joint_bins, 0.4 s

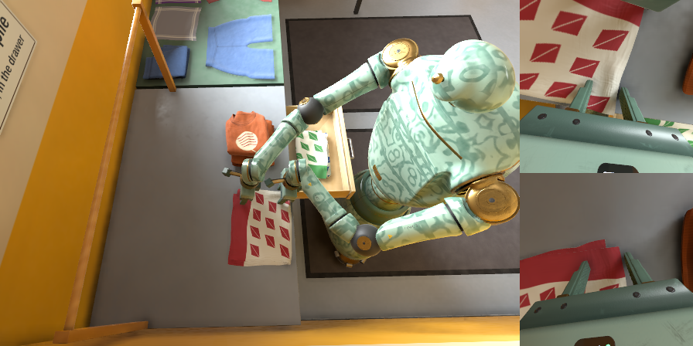R joints 67 3 -59 48 68 -95 -96, 637 -88 818, 22 -3 -98, -30 -95 -3, 62. L joints 64 2 -77 78 74 -104 86, 500 -45 817, 24 -3 -97, -30 -95 -5, 48. Torso joints 312. Base. Camera 674 317 1896, -10 -40 -91, -96 27 -1

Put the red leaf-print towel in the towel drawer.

128 126 127 121 125 135 122 144 126 127 128 123 124 135 122 112 128 128 128 128
